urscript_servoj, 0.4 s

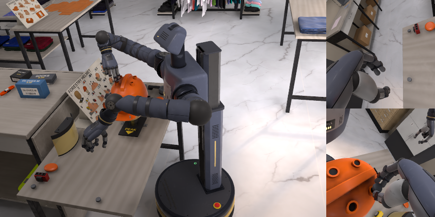R joints 100 58 -61 117 129 -85 -22, 356 -151 344, 0 1 -100, -6 100 1, 15, tips 15 32 124, 24 62 125, 5 61 125, -10 43 56, -22 42 50. L joints -16 120 31 109 100 -60 36, 510 339 323, 0 1 -100, -100 2 0, 34, tips 15 -22 124, 23 -71 125, 6 -71 126, -10 -41 66, -22 -39 59. Torso joints 596. Base. Camera 437 1343 1163, -17 -80 -58, -96 27 -9
servoj([1.7396, 1.0044, -1.0666, 2.0441, 2.2580, -1.4867, -0.3905]) # right
rq_move(216) # right
set_thumb([0.015, 0.032, 0.124]) # right
set_index([0.024, 0.062, 0.125]) # right
set_middle([0.005, 0.061, 0.125]) # right
set_ring([-0.010, 0.043, 0.056]) # right
set_little([-0.022, 0.042, 0.050]) # right
servoj([-0.2755, 2.1015, 0.5407, 1.9082, 1.7486, -1.0517, 0.6281]) # left
rq_move(164) # left
set_thumb([0.015, -0.022, 0.124]) # left
set_index([0.023, -0.071, 0.125]) # left
set_middle([0.006, -0.071, 0.126]) # left
set_ring([-0.010, -0.041, 0.066]) # left
set_little([-0.022, -0.039, 0.059]) # left
set_torso([0.596])
set_base([0.000, 0.000, 0.0000])

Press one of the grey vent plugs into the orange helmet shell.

servoj([1.7305, 1.0066, -1.0685, 2.0377, 2.2625, -1.4882, -0.3970]) # right
rq_move(255) # right
set_thumb([0.015, 0.046, 0.120]) # right
set_index([0.022, 0.054, 0.123]) # right
set_middle([0.005, 0.053, 0.122]) # right
set_ring([-0.011, 0.044, 0.056]) # right
servoj([-0.2761, 2.1009, 0.5404, 1.9071, 1.7488, -1.0514, 0.6268]) # left
set_thumb([0.014, -0.021, 0.124]) # left
set_ring([-0.010, -0.041, 0.065]) # left
set_little([-0.021, -0.039, 0.059]) # left
set_base([0.000, 0.000, 0.0007])
